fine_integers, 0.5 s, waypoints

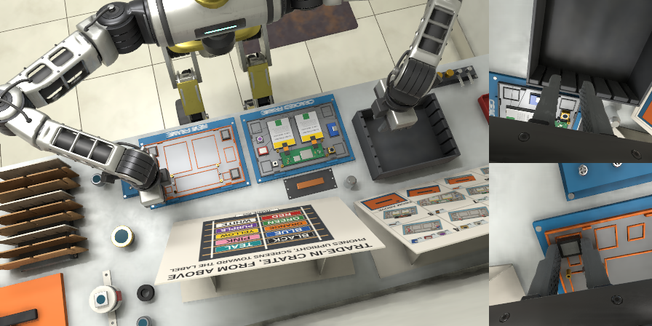R 392 -240 19, 0 0 -100, -100 0 0, 25. L 381 325 96, 0 0 -100, 100 -1 0, 24. Base. Camera 668 -67 989, -29 5 -96, 25 97 -2
39162,-23960,1888,-22141,22235,27,2498,38107,32463,9561,22270,22111,24,2406,0,0,0

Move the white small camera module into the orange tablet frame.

39161,-23951,2185,-22190,22287,-18,3998,38114,32465,9560,22268,22221,54,2406,-48,-4,5
